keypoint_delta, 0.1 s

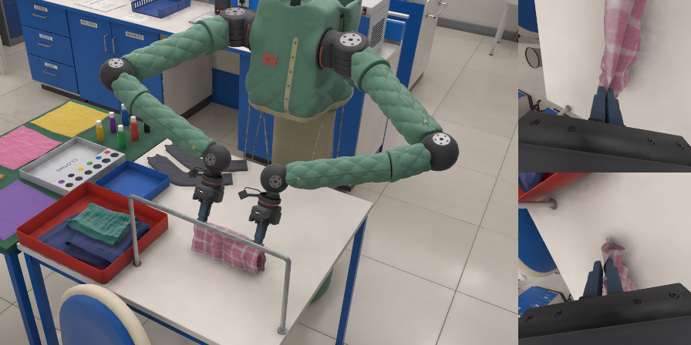R -137 1133 1399, -21 91 -37, 44 42 79, 8. L 41 1132 1298, -21 91 -37, 50 42 76, 2. Base. Camera 1242, 2 56 83, 100 -4 0

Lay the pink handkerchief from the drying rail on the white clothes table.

R511518520501502504497499497 L511518520498498497502502503 B500500500
